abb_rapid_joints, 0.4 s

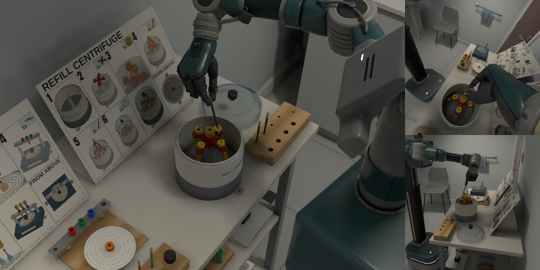R joints 95 35 -105 59 142 -91 -75, 555 -151 270, -34 -2 -94, -17 98 4, 0, tips 15 37 124, 17 54 126, 7 44 71, -10 40 63, -21 39 57. Torso joints 752. Base. Camera -114 509 1169, 49 -47 -74, -68 -73 1
MoveAbsJ [94.6,35.4,-105.1,58.6,142.2,-91.3,-74.7], vmax, fine, tool0;
g_MoveTo 0.0;
Set_thumb [15.0,37.1,124.3];
Set_index [16.9,54.4,125.6];
Set_middle [6.6,43.9,70.7];
Set_ring [-9.7,40.4,63.0];
Set_little [-20.9,39.1,56.9];
Set_torso [752.0];
Set_base [0.0,0.0,0.0];

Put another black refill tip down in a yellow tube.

MoveAbsJ [93.7,34.9,-104.9,58.1,142.0,-90.8,-74.9], vmax, fine, tool0;
Set_thumb [15.6,40.4,123.4];
Set_index [17.3,51.5,124.7];
Set_middle [6.6,43.8,71.3];
Set_ring [-9.8,40.6,62.9];
Set_little [-20.6,39.1,56.7];
Set_base [0.0,-0.1,0.0];
